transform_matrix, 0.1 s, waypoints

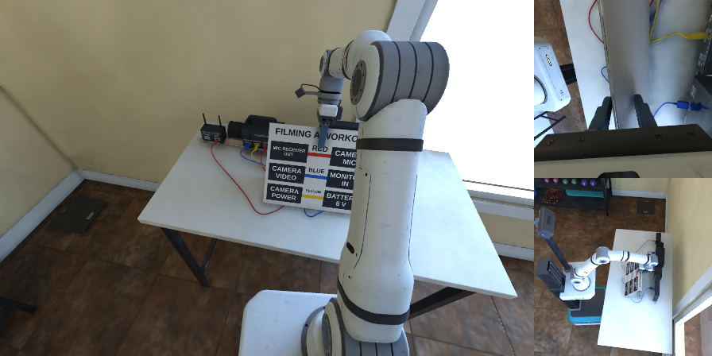R 583 15 1053, -35 4 -94, 93 -9 -35, 35. Base. Camera 2 155 1521, 66 4 -75, 6 -100 0
matrix: 0.095 0.932 -0.351 0.583 0.995 -0.088 0.035 0.015 0.002 -0.353 -0.936 1.053; gripper: 0.035
base: 0.000 0.000 0.000

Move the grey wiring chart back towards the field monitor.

matrix: 0.096 0.931 -0.352 0.583 0.995 -0.089 0.036 0.016 0.002 -0.354 -0.935 1.052; gripper: 0.066
base: -0.001 0.000 0.000
